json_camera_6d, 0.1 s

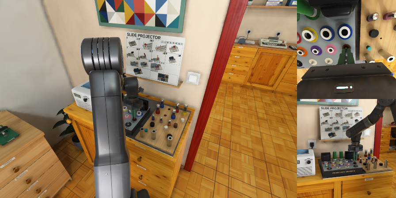R -90 102 878, 0 82 58, 89 26 -37, 5. Base. Camera 689, 0 -81 -58
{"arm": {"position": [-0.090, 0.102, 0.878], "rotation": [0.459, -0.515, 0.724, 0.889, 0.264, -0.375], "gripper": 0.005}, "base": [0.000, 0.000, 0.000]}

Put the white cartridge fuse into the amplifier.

{"arm": {"position": [-0.090, 0.106, 0.880], "rotation": [0.459, -0.516, 0.724, 0.889, 0.265, -0.374], "gripper": 0.000}, "base": [0.000, 0.000, 0.000]}
